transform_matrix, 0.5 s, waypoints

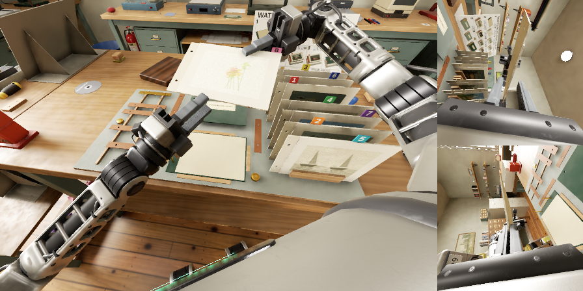R 476 -235 272, -9 97 -21, 23 -19 -96, 3. L 383 -90 221, 41 -87 26, -22 18 96, 30. Base. Head -20 52. Camera 111 -26 434, 58 -21 -79, -34 -94 0
right matrix: 0.969 0.229 -0.090 0.476 0.135 -0.186 0.973 -0.235 0.206 -0.955 -0.211 0.272; gripper: 0.003
left matrix: 0.884 -0.224 0.411 0.383 0.453 0.182 -0.873 -0.090 0.120 0.958 0.262 0.221; gripper: 0.030
base: 0.000 0.000 0.000
head: -0.350 0.906

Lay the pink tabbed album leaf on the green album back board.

right matrix: 0.969 0.230 -0.090 0.476 0.134 -0.185 0.974 -0.235 0.207 -0.955 -0.210 0.273; gripper: 0.000
left matrix: 0.883 -0.223 0.413 0.392 0.453 0.180 -0.873 -0.110 0.120 0.958 0.260 0.227
base: 0.000 0.000 0.001
head: -0.345 0.904
